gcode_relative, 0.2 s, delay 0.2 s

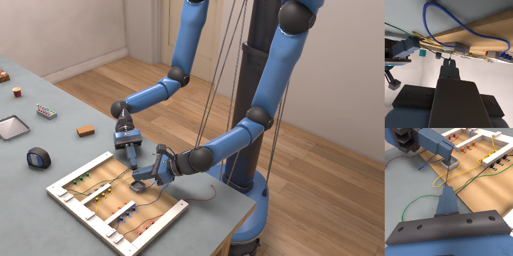R 579 -21 18, 38 80 -46, 91 -42 2, 0. L 628 65 55, 54 -71 -44, 80 61 0, 2. Camera 1115 710 821, -61 -54 -58, -69 72 6

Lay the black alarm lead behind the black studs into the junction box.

T1 G91 G1 X4.2 Y1.9 Z6.4 A0.0 B0.0 C0.0 S0.1
T2 G91 G1 X0.0 Y0.0 Z0.0 A0.0 B0.0 C0.0 S0.1
